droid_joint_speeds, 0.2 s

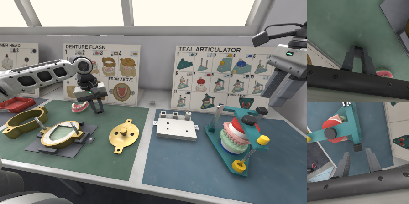R joints 118 33 -94 83 112 -104 -44, 466 -157 177, 0 0 -100, 99 12 0, 36. L joints 105 85 -100 107 93 -94 -106, 370 428 14, 0 0 -100, -80 61 -1, 18. Torso joints 235. Base. Camera 121 36 326, 75 33 -57, 40 -91 0

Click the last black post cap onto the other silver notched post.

[-0.01, 0.24, 0.02, 0.07, -0.06, -0.07, -0.16, 0.67, 0.13, -0.11, 0.18, 0.01, 0.13, -0.29, 0.08, 1.00, 0.000, 0.000, 0.000, 0.00]
